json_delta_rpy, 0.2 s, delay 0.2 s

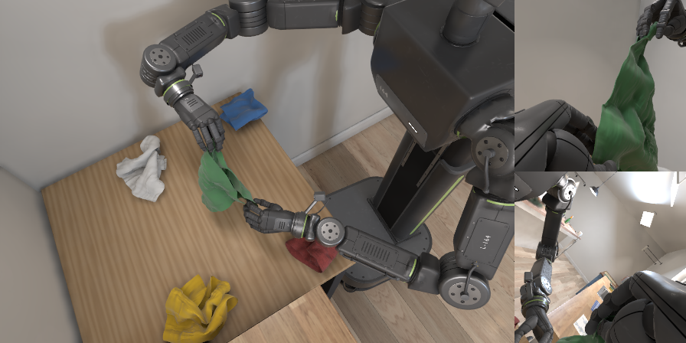R 534 -76 1176, -6 48 -87, -37 80 47, 0, tips 9 47 98, 18 38 103, 1 50 107, -11 40 102, -23 43 92. L 503 1 990, 33 -87 -36, -85 -10 -52, 9, tips 13 -30 103, 17 -51 104, 3 -53 105, -10 -54 102, -23 -55 92. Base. Camera 567 368 1802, -11 -48 -87, -92 38 -9

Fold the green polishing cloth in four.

{"left": {"grip": 0.02, "thumb": {"thumb_x": 1.6, "thumb_y": -12.5, "thumb_z": -4.6}, "index": {"index_x": 0.0, "index_y": 5.8, "index_z": -1.5}, "middle": {"middle_x": 0.0, "middle_y": 2.8, "middle_z": -1.8}, "ring": {"ring_x": 0.0, "ring_y": 3.9, "ring_z": 0.0}, "little": {"little_x": 0.0, "little_y": 5.0, "little_z": 1.0}}}
